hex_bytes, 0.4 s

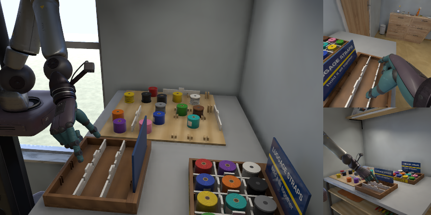R -184 365 556, 51 85 -7, -13 -1 -99, 70, tips 15 -11 123, 15 105 124, 6 43 74, -10 40 66, -22 39 59. Base. Camera 455, 1 41 91, 100 -2 0

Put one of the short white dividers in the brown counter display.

7FC7FB80480080080044080080080080C7F68087F980684B800800800800800800800800800
